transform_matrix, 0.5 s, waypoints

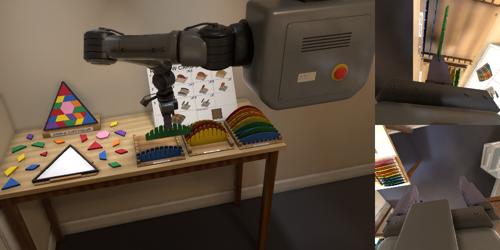R 465 -437 411, 0 0 -100, 0 -100 0, 94. L 354 350 131, 1 0 -100, 100 -1 1, 1. Base. Camera -777 505 840, 83 -17 -53, -23 -97 -4
right matrix: 1.000 0.000 0.000 0.465 0.000 -1.000 0.000 -0.437 0.000 0.000 -1.000 0.411; gripper: 0.094
left matrix: 0.011 1.000 0.005 0.354 1.000 -0.011 -0.002 0.350 -0.002 0.005 -1.000 0.131; gripper: 0.001
base: 0.000 0.000 0.000

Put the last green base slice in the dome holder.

left matrix: 0.011 1.000 0.001 0.342 1.000 -0.011 -0.003 0.196 -0.003 0.001 -1.000 0.122; gripper: 0.000
